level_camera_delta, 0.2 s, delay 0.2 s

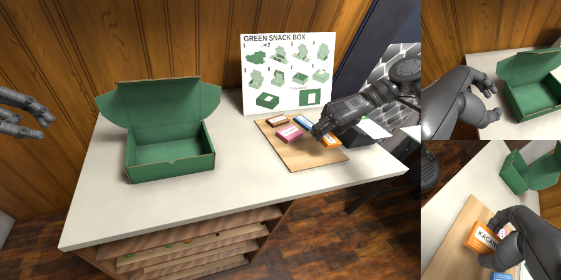R 372 367 421, -4 98 19, -98 0 -19, 45, tips 15 15 125, 24 75 125, 6 75 125, -9 40 59, -21 40 53. L -311 232 267, 62 77 16, 25 0 -97, 26, tips 15 -26 124, 24 -68 126, 6 -67 126, -10 -40 66, -21 -39 60. Base. Head -14 34. Camera 447, 3 69 72, 100 -4 0

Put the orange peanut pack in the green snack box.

R418479493500535500485t501515498i499491498m500494498r499501498l500501497 L500500500500500500499t500499500i500500500m500501500r500500499l501500499 B500500500
